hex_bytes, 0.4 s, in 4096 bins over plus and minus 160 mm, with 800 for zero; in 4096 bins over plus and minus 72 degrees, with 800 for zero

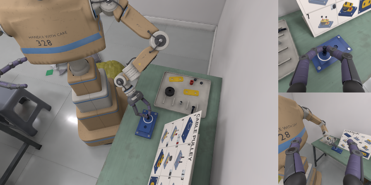R -512 552 469, 94 7 32, 33 0 -95, 126, tips 0 -74 146, 0 74 147. L -29 920 437, 52 64 -56, -74 0 -67, 4, tips 0 11 146, 0 -10 146. Base. Camera 993, -7 84 53, 100 8 0

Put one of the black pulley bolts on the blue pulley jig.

8008008008008008000008008008008008008007F280180C800800800FFF800800800800800800800800800
